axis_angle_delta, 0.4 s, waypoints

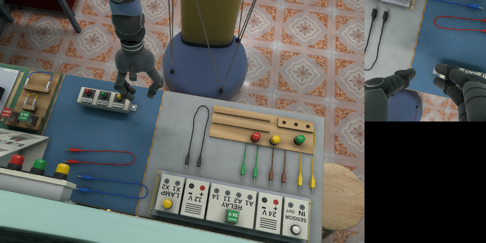R 624 -209 127, 29 0 -96, 7 -100 1, 36, tips 0 -30 177, 15 28 178, -15 28 178. Base. Camera 1008 -26 949, -34 -5 -94, -9 100 -2

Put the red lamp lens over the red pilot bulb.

position: 1.6 14.7 -1.5; rotation: 0.21 -0.19 0.96 9.1; gripper: 3.7; thumb: 0.0 0.0 0.0; index: 0.0 0.0 0.0; middle: 0.0 0.0 0.0
base: 0.0 0.0 0.0
